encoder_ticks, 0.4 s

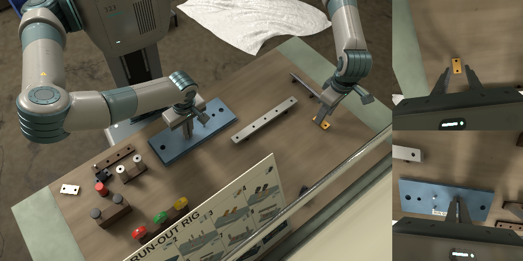R joints 104 12 -112 115 -85 67 -89, 468 17 51, 0 0 -100, 16 -99 0, 7. L joints 90 60 -94 90 90 -85 -136, 626 456 59, 0 -1 -100, 24 -97 0, 46. Torso joints 633. Base. Camera 959 -162 977, -46 20 -87, 45 89 -4
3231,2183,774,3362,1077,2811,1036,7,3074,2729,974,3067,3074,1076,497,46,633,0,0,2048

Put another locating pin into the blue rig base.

3232,2183,775,3360,1080,2813,1033,23,3074,2729,974,3067,3074,1076,497,46,633,0,0,2048
